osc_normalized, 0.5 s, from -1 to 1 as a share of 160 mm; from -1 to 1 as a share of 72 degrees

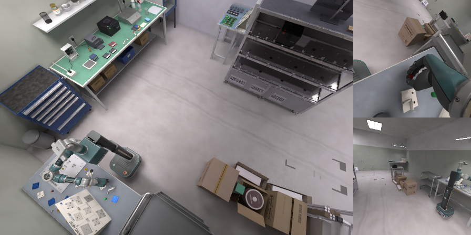R 219 198 910, 0 1 -100, -51 86 1, 10, tips 15 33 124, 24 57 126, 6 59 125, -10 42 57, -22 41 52. Base. Camera -127 846 2585, -36 -21 -91, -51 86 1

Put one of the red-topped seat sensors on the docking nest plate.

[0.260, -0.618, 0.227, -0.003, 0.000, 0.047, 1.00, -0.002, 0.022, -0.009, 0.001, -0.015, -0.004, -0.005, -0.015, -0.007, -0.006, 0.005, -0.003, 0.000, 0.000, 0.000, 0.000, 0.000, 0.000]
